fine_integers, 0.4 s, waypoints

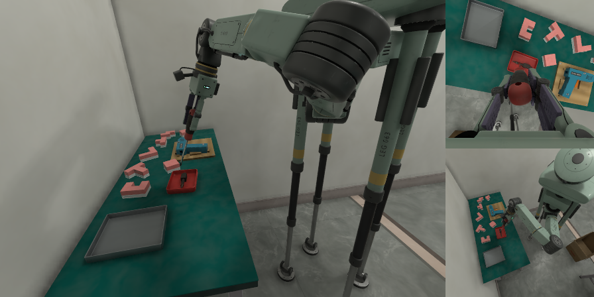R 515 -275 240, 28 -24 -93, -33 -93 15, 32. Base. Camera 828 260 414, -57 -72 -41, -76 65 -7
51516,-27458,23999,28671,-4535,4683,3156,0,0,0

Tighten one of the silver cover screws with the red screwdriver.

41414,-39367,24760,29487,932,1321,2271,3,-3,-1
